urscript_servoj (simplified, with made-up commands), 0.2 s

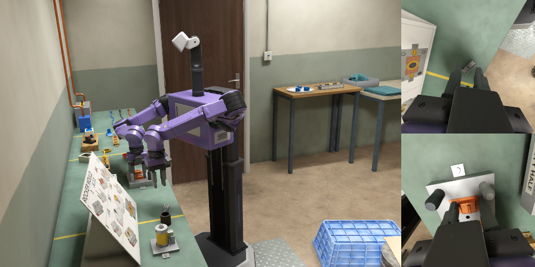R joints 67 23 106 105 -65 -127 56, 441 -18 41, 0 -1 -100, 91 -41 1, 42. L joints 136 46 38 111 -44 -79 -36, 489 238 103, 0 0 -100, -97 24 0, 28. Torso joints 732. Base. Camera 1203 1412 755, -60 -74 -31, -77 64 -4
right: servoj([1.1710, 0.3979, 1.8452, 1.8352, -1.1354, -2.2120, 0.9809])
right: rq_move(142)
left: servoj([2.3660, 0.8069, 0.6715, 1.9321, -0.7667, -1.3782, -0.6221])
left: rq_move(180)
set_torso([0.732])
set_base([0.000, 0.000, 0.0000])

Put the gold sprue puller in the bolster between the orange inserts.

right: servoj([1.2301, 0.4064, 1.8432, 1.8479, -1.0618, -2.2312, 1.0093])
set_base([0.000, 0.000, -0.0004])
